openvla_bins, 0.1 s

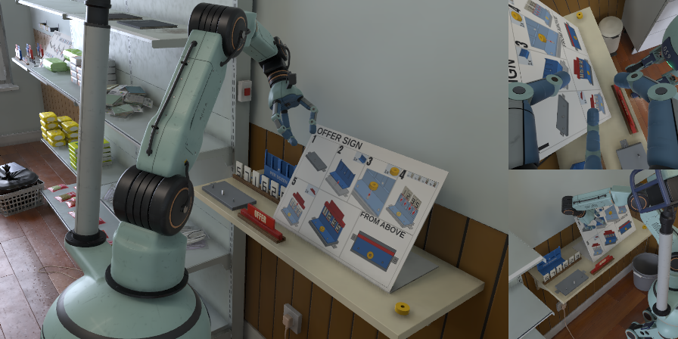R 111 -91 1260, 26 91 -31, -91 34 24, 62, tips 0 -41 147, 33 19 147, -33 18 147. Base. Camera 1527, 3 -92 -38

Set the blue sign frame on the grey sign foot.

127 126 136 141 147 132 65 128 131 128 128 128 128 128 128 128 128 128 128
